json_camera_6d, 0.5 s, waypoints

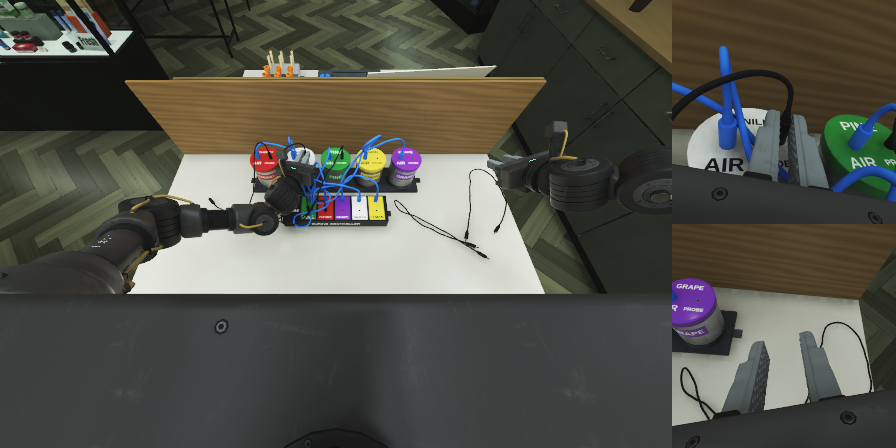R 419 -159 574, 0 -44 90, 95 -28 -14, 28. L -103 -230 745, 21 -76 61, 98 20 -9, 9. Base. Head 0 63. Camera 705, 0 -46 -89
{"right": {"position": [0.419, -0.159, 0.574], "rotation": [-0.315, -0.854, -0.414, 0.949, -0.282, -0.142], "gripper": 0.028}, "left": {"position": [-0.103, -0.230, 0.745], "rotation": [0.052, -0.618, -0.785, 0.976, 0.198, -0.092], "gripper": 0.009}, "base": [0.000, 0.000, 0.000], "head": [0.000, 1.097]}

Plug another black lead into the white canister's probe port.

{"right": {"position": [0.418, -0.161, 0.575], "rotation": [-0.315, -0.854, -0.413, 0.949, -0.282, -0.142], "gripper": 0.028}, "left": {"position": [-0.103, -0.221, 0.763], "rotation": [0.063, -0.641, -0.765, 0.975, 0.202, -0.088], "gripper": 0.000}, "base": [0.000, 0.000, 0.000], "head": [0.000, 1.097]}
